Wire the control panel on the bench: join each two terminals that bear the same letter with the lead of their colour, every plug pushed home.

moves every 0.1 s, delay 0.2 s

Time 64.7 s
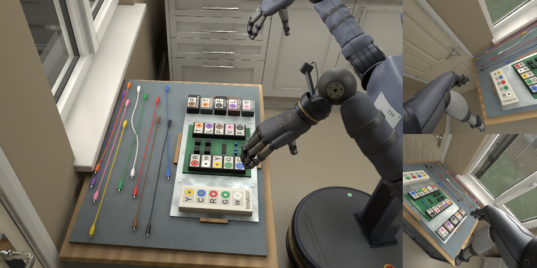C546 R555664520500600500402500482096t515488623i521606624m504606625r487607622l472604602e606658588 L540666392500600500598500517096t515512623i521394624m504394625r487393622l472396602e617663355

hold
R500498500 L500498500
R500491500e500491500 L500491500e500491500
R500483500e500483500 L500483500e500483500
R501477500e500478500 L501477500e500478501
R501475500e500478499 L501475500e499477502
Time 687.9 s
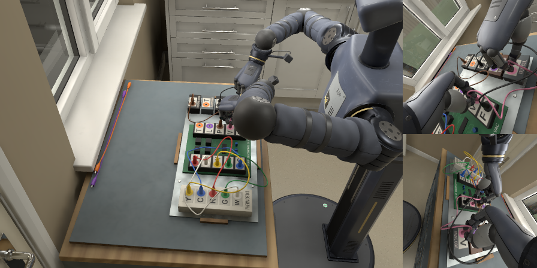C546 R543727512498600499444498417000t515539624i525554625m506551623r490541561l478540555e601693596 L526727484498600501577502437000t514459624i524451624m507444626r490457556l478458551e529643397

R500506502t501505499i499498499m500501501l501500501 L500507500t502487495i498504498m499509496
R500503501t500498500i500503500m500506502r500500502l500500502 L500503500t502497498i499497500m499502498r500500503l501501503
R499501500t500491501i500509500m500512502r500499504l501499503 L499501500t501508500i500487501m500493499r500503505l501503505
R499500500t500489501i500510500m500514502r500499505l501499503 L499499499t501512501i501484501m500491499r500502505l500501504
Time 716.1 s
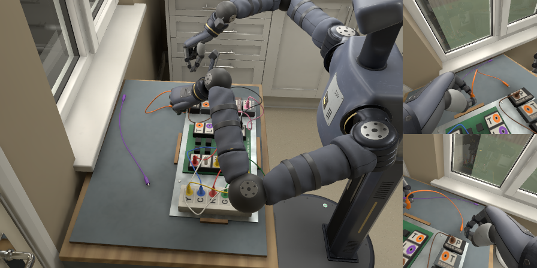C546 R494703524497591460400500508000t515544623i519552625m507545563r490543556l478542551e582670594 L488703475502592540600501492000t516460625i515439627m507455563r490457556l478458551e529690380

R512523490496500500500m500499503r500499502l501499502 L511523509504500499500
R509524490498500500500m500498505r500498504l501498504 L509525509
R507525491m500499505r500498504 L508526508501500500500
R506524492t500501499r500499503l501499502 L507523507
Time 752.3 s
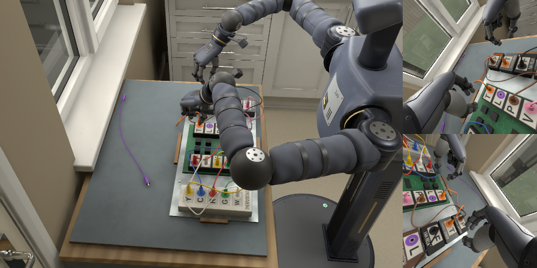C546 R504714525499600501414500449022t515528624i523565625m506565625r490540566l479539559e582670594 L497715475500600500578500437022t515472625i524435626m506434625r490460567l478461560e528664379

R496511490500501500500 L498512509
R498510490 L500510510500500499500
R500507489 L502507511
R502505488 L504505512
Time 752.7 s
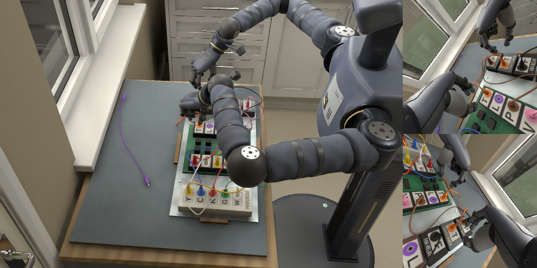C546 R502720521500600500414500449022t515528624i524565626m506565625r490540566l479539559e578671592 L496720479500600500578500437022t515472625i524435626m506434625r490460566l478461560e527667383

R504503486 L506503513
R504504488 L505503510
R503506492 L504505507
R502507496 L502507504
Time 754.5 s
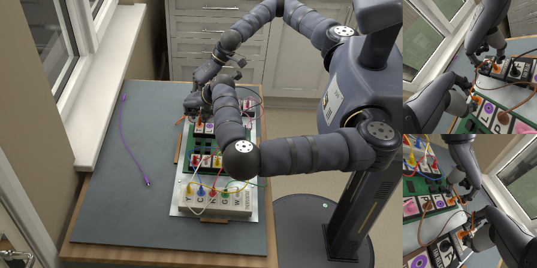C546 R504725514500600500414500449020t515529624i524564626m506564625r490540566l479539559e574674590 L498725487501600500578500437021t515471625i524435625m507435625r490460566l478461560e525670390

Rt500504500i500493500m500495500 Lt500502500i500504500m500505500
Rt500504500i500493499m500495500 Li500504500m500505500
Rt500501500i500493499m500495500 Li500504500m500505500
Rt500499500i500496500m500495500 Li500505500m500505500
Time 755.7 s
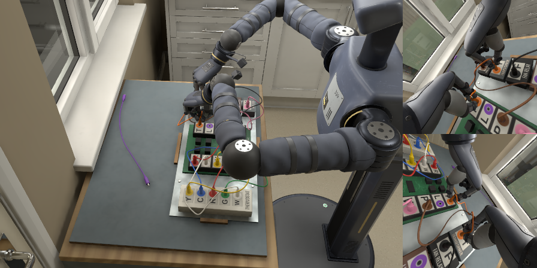C546 R504725514500600500414500449000t514535625i523548625m506549625r490540565l479540558e574674590 L498725487501600500578500437004t515470625i524451625m507451626r490460566l478461560e525670391

Rt501510498r500500497l500501498 Li499503499r500500497l501500497
Rm500497499r500500497l500501498 Lt500492498r500500497
Li499504499r500500497l500500498
Rt502511497r500501498l500501498
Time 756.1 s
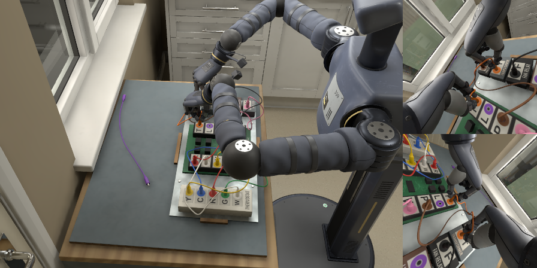C546 R504725514500600500414500449000t514535625i524547625m506549625r490540561l479540555e574673590 L498725487501600500578500437001t515467624i524450625m506452626r490460563l479461557e525670391

R500502499t502512496i499496498m499496498 L499501499t500492498r500499498l500499498
R500503499t502513496i499495498l500501498 L498502498e500499500
R501505499t502514496i498495498m500495498r499501498 L498505497e500500499
R500507500 L499507498t500492498m500502499r499499499l500499499e500502500
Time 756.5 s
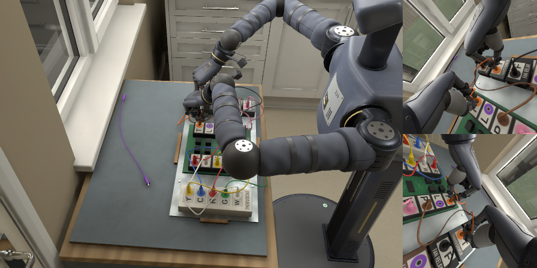C546 R504725514499600500414500449000t514535625i524547625m506549625r490541558l478541553e574674590 L498725487500600500578500437000t515467624i524450626m506453625r490460560l479460554e525670391

Rm500496498r500501499e500503501 L499507498e500502499
Rr500502499
Li498505498
Ll500501501
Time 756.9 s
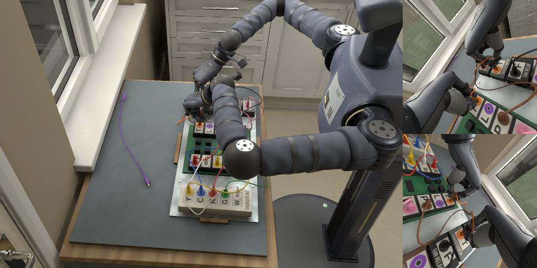C546 R504725514498600500414499449000t514538625i524546624m506548625r490542557l478542551e574673590 L498726486500600500578500437000t515466624i524450626m506456623r490459558l478459553e525670390

Rt502513495i498495498m500495497 Lr500500501
R501508499t503518493i497493497m499493496 L498507499
R502509498m499492496 L497508498r500500502l501500501
R502510499 L497510497l501500501
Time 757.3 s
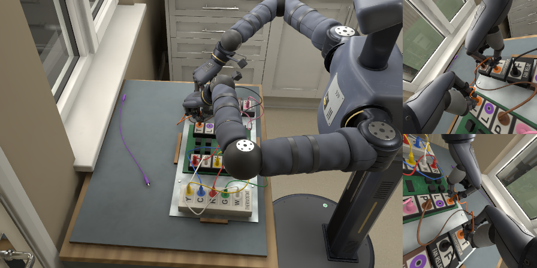C546 R504725514499600500414499449000t514538624i523546624m506548625r490543556l478542551e574673590 L498726486500600500578500437000t515466624i524450626m506457623r490459559l478460554e525670390

R501512500t503517494 L498512497499500500500
R500512501 L498514498
R500512501 L498512499
L498511498
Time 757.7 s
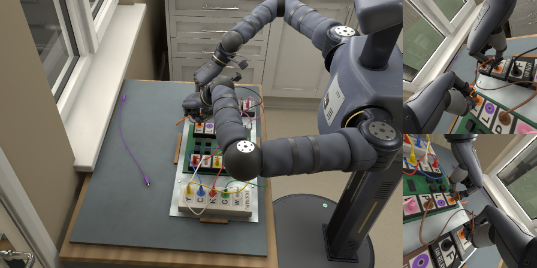C546 R504726514499600500414499449000t514540624i523547625m505545623r490543556l478542551e574674590 L498727486500600500578500437000t515465624i524450626m506457623r490459560l479460555e525670390

hold
hold
R499504500t502515495i498493497m500497498 L499507499t501493498i499503499m500498501r500500501l500500501
R499497499t502513496m500498499 L500504499t501499499i500496500m501489502r500500502l500500502
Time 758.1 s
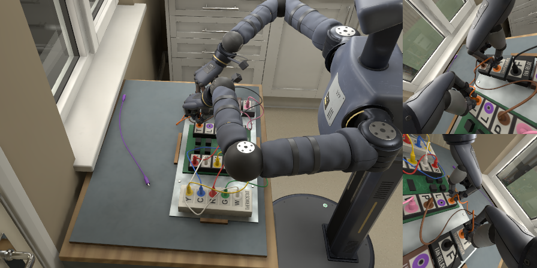C546 R505726514498600500414498449000t514539624i523547625m505545623r490543556l478542551e574674590 L498727486499600501577501437000t515465624i524450626m506457623r490459560l479460555e525671390

R499493499t502511497i498494498 L500502500t501505500i500489500m501481502r500502503
R499491499i499496498m500498499 L500500500t500506501i500486501m501480503r500502504l500500502
R499491499t501504498i501503501m501504501r500499502l501499501 L500498500t500506501i500487500m500485502r500501503
R499494500t501495500i502513503m501513502r500499503l500499502 L500495500i499490499m500494500l500500502
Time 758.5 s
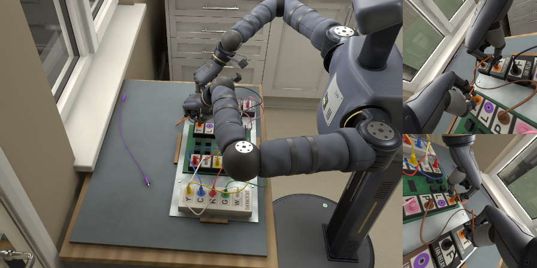C546 R505725514500600500414500449000t514541624i523545624m505545623r490543556l478542551e574673590 L498727486500600500578500437009t515468624i524443626m507444624r490460563l478460557e525670390

R499496500t500488501i501516502m501518502r500498508l501498507 L500494499t500501500r500499501
R499496501t500487501i500515500m500515501r500498507 L499493497i499496499
R499494505t500492500 L497490493l501501501
R498492510m500503500r500500502l500500502 L495487490i500501500
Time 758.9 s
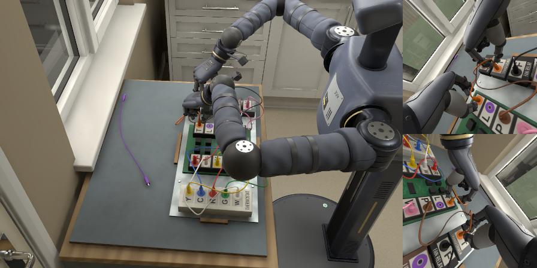C546 R504723514500600500414500449011t515534624i525558626m506560625r490541562l479540556e574673590 L498725486500600500578500437024t515472625i523432625m507434625r490460566l478460559e525670390

R497488514r500500502 L494485487i501503501
R497485516 L496483486i501504501
R500481515 L500479487e504487489
R503477513 L504476489e505483488
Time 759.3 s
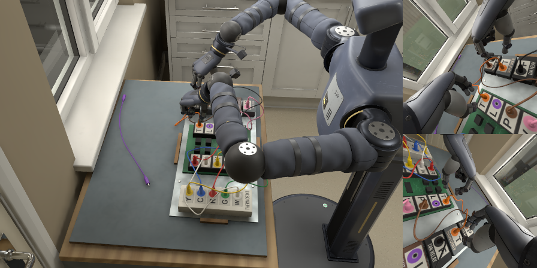C546 R503718518500600500414500449021t515529624i524565625m506565625r490540566l479540559e576671592 L496719481500600500578500437023t515472625i524432625m507434625r490460566l479461560e526667386

R505478509 L506478492
R504485505 L505483494
R502492503 L502491497
hold
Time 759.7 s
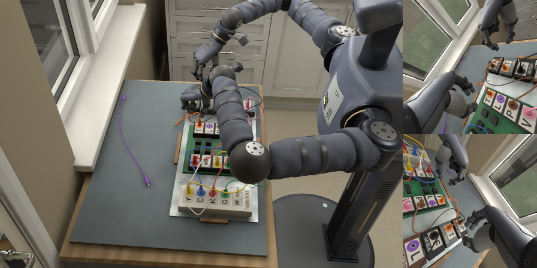C546 R505709523499600500414499449022t515528624i524565625m506565625r490540566l479540559e581669593 L497710477500600500577500437022t515472625i524435625m507434625r490460566l479461560e528661381

L500500500
L500500500
hold
Lt500504501i499494502m499504498
Lt500516502i498481503m498516486
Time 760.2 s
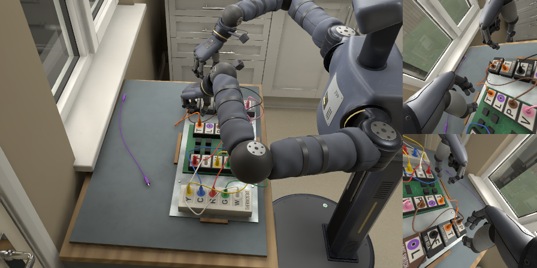C546 R505708524500600500414500449022t515528624i524565625m506565625r490540566l479540559e581668594 L498708476500600500578500437022t515472625i524435625m507434625r490460566l479461560e528660380

Lt500530500i497469500m499520469
Lt501534497i494469496m501517461
Lt501525497i494479496m501507470
Li495491497m501501482
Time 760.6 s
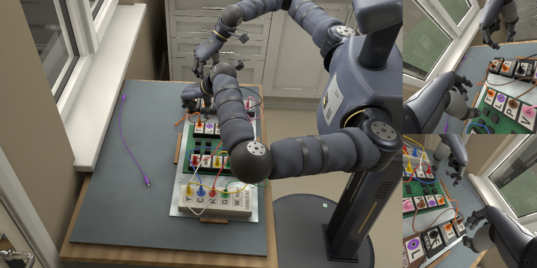C546 R505708524500600500414500449022t515528624i524565625m506565625r490540566l479540559e581668594 L498708476500600500578500437047t515494626i521409628m505454600r490460566l479461560e528660380

Lt500504499
Lm500499496
hold
hold
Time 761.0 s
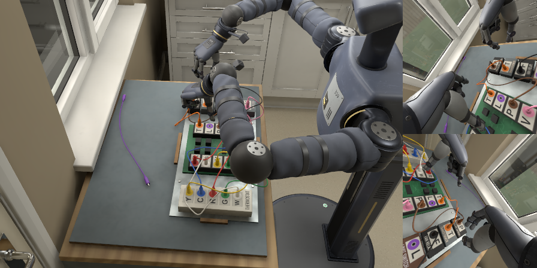C546 R505708524500600500414500449022t515528624i524565625m506565625r490540566l479540559e581668594 L498708476500600500578500437069t515512623i515399625m506457575r490460566l479461560e528660380

Ri500501500
Rt499495501i499507501m500497498
Rt499483503i497520503m499485486
Rt500470501i497531501m499479468
Rt500467498i494531497m500484457
Rt501476496i494520495
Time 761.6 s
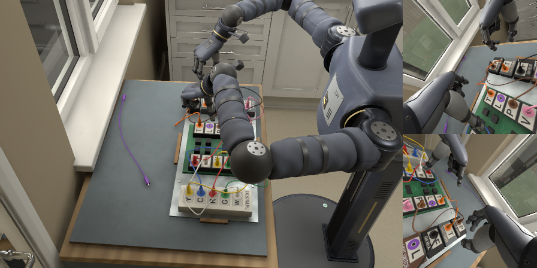C546 R505708524500600500414500449035t514517626i522580628m506554615r490540566l479540559e581668594 L498708476500600500578500437070t515512623i515399625m506457574r490460566l479461560e528660380

Ri495509497
Rm500500495
Rm500501496
hold
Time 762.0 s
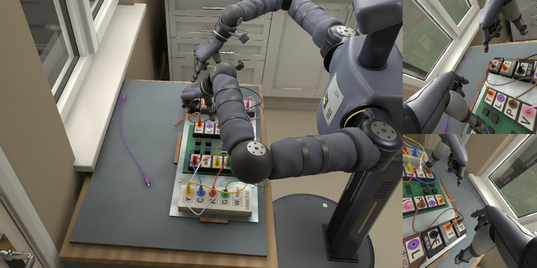C546 R505708524500600500414500449070t515489623i516604624m506543578r490540566l479540559e581668594 L498708476500600500578500437070t515512623i515399625m506457574r490460566l479461560e528660380

hold
R497496499501499500500t500510501i500496501 L499496498499498500500t500496501i500503500
R493490499502499501500t500517502i500489502 L497491496498495500500t500488501i500511500
R488483499504499503500t500516501i500488501 L494483494497490501500t500486501
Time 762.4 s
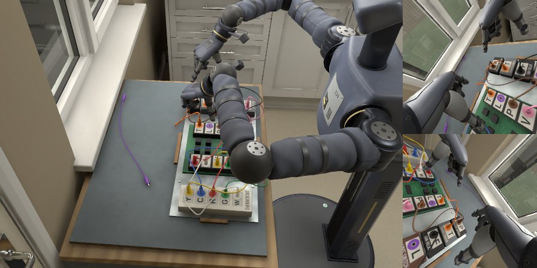C546 R505708524500600500414500449072t515488623i515605624m506544574r490540566l479540559e581668594 L498708476500600499578499437069t515512623i515399625m506457574r490460566l479461560e528660380

R483479499506498505500t500513500i500487500 L491478491495487501500t500487500i500506498
R478479498507497505500t500512500i500489500e482488490 L488478488494485501500t500488500i500508499
R471483499508498505500t499513500i499488500e479486487 L485482484494485501500t500487500i500512500
R463490499508498505500t500512500i500488500 L481490479494485501500t500488500i500513500
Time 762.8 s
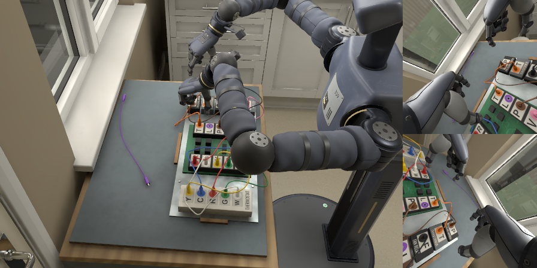C546 R498701524495600507415499447044t516508624i515589625m506544574r490540566l479540559e577666591 L494701473500600494587497450047t516496624i515411625m506457574r490460566l479461560e529655382

R457498498507498505500t500510500i500488500 L477498475494485501500t500489500i500512500
R452503498507498505500t500508500i500488500 L475503474494485501500t500491500i500512500
R450506499507498505500t500508500i500488500 L474505473494485501500t500492500i500511500e501496500
R449507500507498506500t500501499i500496499r500500499 L474506472494486501500t500491500i500504500
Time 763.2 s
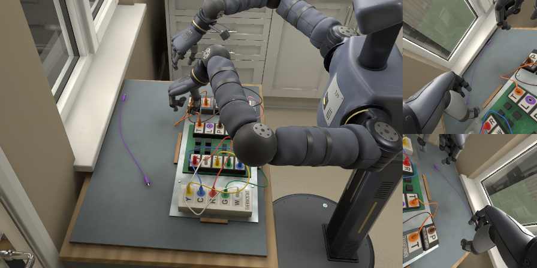C546 R481697523487598518417499444022t515522625i515574626m506544574r490540566l479540559e566662585 L486697463501599485596495472024t515481624i515427625m506457574r490460566l479461560e529650384

R449507499507498506500t501508498i501492498m500500498r500500498l500500499 L474506472494486501500t500501500
R451509499507498505500t500499500i500499500m500499500r500499500l500499500 L475508472494486501500t500497499i500506499m500500499r500500499l500500499
R452512499507498505500t500504500i500495500m500499500r500500499e475504470 L475511474495486501500t500497500i500503500m500499500r500501500l500501500
R456518499506498506500t500507498i501492498m500500497r500500498l500500498e479505472 L477517476495486501500t500495499i500502499m500500499r500500499l501500500
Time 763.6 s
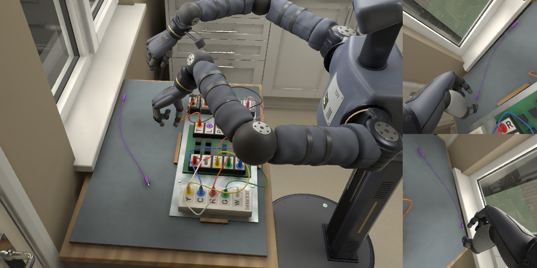C546 R459700523480594527419500441010t516529623i516564624m506544573r490540565l479540559e553663573 L474700450504597477600495494015t515475625i516434625m506457574r490460566l479461560e529650385

R461525499506498506500t500501500i499500500m500500501r500500501l500500501 L480524478494486501500t500491498i501506498m500500498r500499498l500500498
R465531500506498505500t500501500i499500500m500500501r500500501l501500501 L482529481494487501500t499500500i499500500m500500501r500499500l500500501
R467534500506498505500t500504499i500496499m500500499r500501499l501500499 L483532483495487502500t500497500i500503500m500501500r500499500l500500499e494515512
R470534500506498505500t500499500i500501500m500501501r500500501l501500500 L484533483495488502500t501493498i501507498m500500497r500500497l500499498e495513513
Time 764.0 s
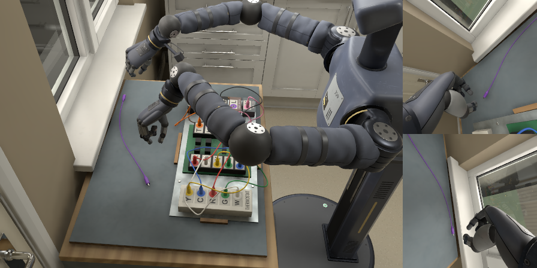C546 R440708523473590535421500439005t515532623i516561624m506543573r490540565l478539559e543666560 L465708440509595471599496516005t515468623i516440624m506456573r490459564l479461558e528654387

R473531499506498505500t499497501i499504501r500500501l500500501 L486530484495489501500t500500501i500499500m500500501r500501501l500500501e495515514
R480524499504498504500m500500502 L489522488497492501500t500504501i499494501r500500502l500500502
R487516500503499502500t500498501 L493513493498495501500m500500502r500500502l500500502
R494507501 L497506497i499497501r500500501
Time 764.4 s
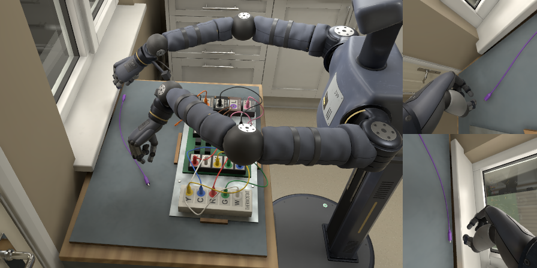C546 R427722523466584542423500437007t515531624i515563625m506544574r490540566l479539559e536673547 L458722432513593466594499533002t515466623i516441624m506457573r490460565l478461559e525660393

R499502500 L500501499499499500500
R500500500500500501500
hold
hold
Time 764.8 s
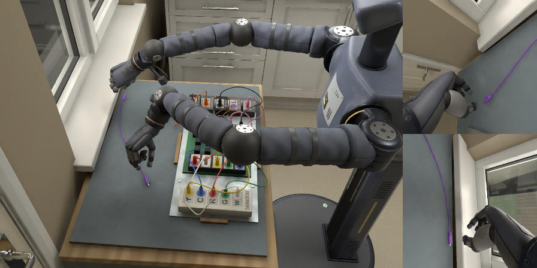C546 R425725523465583543423501436009t515530624i515563625m506543574r490540566l479539560e534676542 L457724431514593465593500536008t515470624i515437625m506457574r490460566l478461560e524663395

R501505498503500503500 L500500500
R503512496506499505500
R504519494509499508500
R504523492510499509500
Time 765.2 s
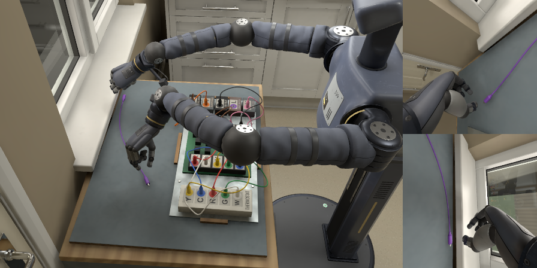C546 R425726523462581545423500436009t515530624i515563625m506543574r490540566l479539560e535677543 L457724431514593465593500536008t515470624i515437625m506457574r490460566l478461560e524663395

R502523493508499507500
R500520497504499504500
R500517499
R500513500
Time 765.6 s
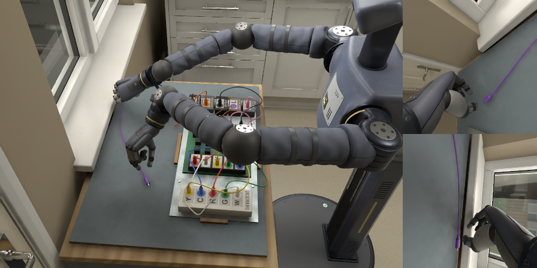C546 R426735520453570554424500435009t515530624i515563625m506543574r490540566l479539560e536681544 L457724431514593465593500536008t515470624i515437625m506457574r490460566l478461560e524663395

R504508500
R508505499
R515502499e505495515
R522501499
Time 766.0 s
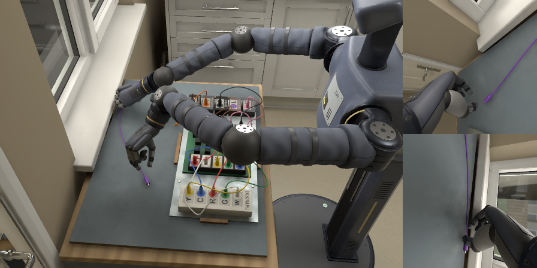C546 R427740520453570554424500435009t515530624i515564625m506543574r490540566l479539560e536684544 L457724431514593465593500536008t515470624i515437625m506457574r490460566l478461560e524663395

R526500499
R527500498
R526499498
R523498498
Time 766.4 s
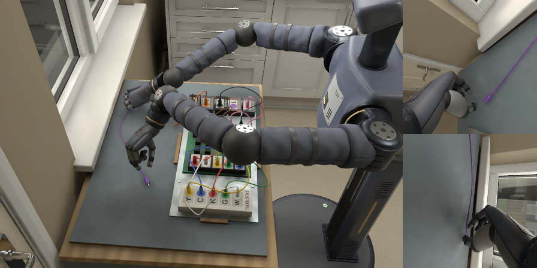C546 R436740520453569554424499435009t515530624i515564625m506543574r490540566l479539560e539683552 L457724431514593465593500536008t515470624i515437625m506457574r490460566l478461560e524663395

R514492499
R505486500499502499500
R499484502497506498500
R496486504494510497500
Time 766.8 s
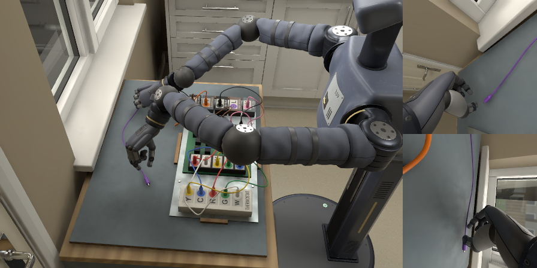C546 R444738519453570554424499435009t515530624i515564625m506543574r490540566l479539560e543682559 L457724431514593465593500536008t515470624i515437625m506457574r490460566l478461560e524663395

R494487506491513496500
R494489507490515496500e494492491
R494489507491516496500
R494489506491516496500
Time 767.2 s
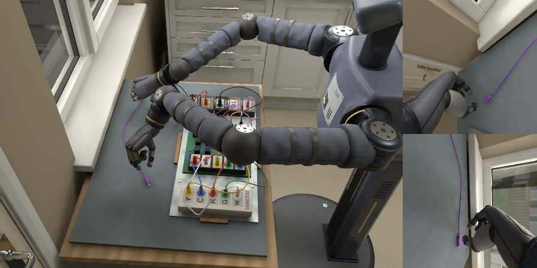C546 R443732521465577553414497448009t515530624i515564625m506543574r490540566l479539560e542679558 L457724431514593465593500536008t515470624i515437625m506457574r490460566l478461560e524663395

R494489507490515496500
R494489507490515496500
R494489508491516496500
R494490507491515496500
